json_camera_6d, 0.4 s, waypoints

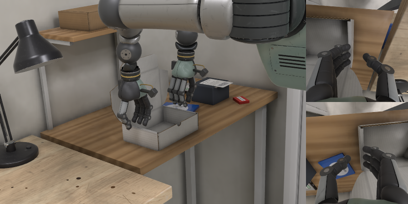R 110 -9 1645, -2 95 32, -65 23 -72, 30, tips 0 -25 145, 23 23 146, 0 23 147, -23 23 147. L -60 63 1476, 5 92 38, -66 32 -68, 31, tips 0 24 145, 23 -25 147, 0 -24 147, -23 -23 147. Base. Camera 616, -6 -95 -32
{"right": {"position": [0.110, -0.009, 1.645], "rotation": [0.756, 0.219, -0.617, -0.655, 0.231, -0.720], "gripper": 0.030, "thumb": [0.000, -0.025, 0.145], "index": [0.023, 0.023, 0.146], "middle": [0.000, 0.023, 0.147], "ring": [-0.023, 0.023, 0.147]}, "left": {"position": [-0.060, 0.063, 1.476], "rotation": [0.747, 0.219, -0.628, -0.663, 0.317, -0.678], "gripper": 0.031, "thumb": [0.000, 0.024, 0.145], "index": [0.023, -0.025, 0.147], "middle": [0.000, -0.024, 0.147], "ring": [-0.023, -0.023, 0.147]}, "base": [0.000, 0.000, 0.000]}

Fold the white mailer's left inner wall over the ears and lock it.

{"right": {"position": [0.112, -0.008, 1.648], "rotation": [0.755, 0.219, -0.618, -0.656, 0.230, -0.719], "gripper": 0.030, "thumb": [0.000, -0.025, 0.145], "index": [0.023, 0.022, 0.146], "middle": [0.000, 0.022, 0.147], "ring": [-0.023, 0.023, 0.147]}, "left": {"position": [-0.058, 0.063, 1.478], "rotation": [0.747, 0.216, -0.629, -0.663, 0.316, -0.679], "gripper": 0.030, "thumb": [0.000, 0.024, 0.145], "index": [0.023, -0.024, 0.147], "middle": [0.000, -0.024, 0.147], "ring": [-0.023, -0.023, 0.147]}, "base": [0.000, 0.000, 0.000]}
